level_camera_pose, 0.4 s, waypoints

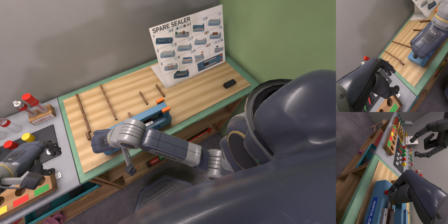R -230 590 197, -12 92 38, -97 -2 -25, 0, tips 13 39 125, 17 49 125, 7 43 70, -10 40 62, -21 40 56. L -359 496 109, 0 100 0, 14 0 -99, 38, tips 15 -21 124, 24 -74 125, 6 -73 125, -10 -40 66, -21 -39 59. Base. Head -30 60. Camera 683, 0 86 50, 100 0 0
R443648299488592538403498475000t500500500i500500500m500500500r500500500l500500500 L410624277500600500514500401038t500500500i500500500m500500500r500500500l500500500 B500500500 E500500

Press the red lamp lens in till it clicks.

R443651299491593536403500475000t502504500i500502501r500500501l501499501 Li499501500r500500499l500500499 B500500499
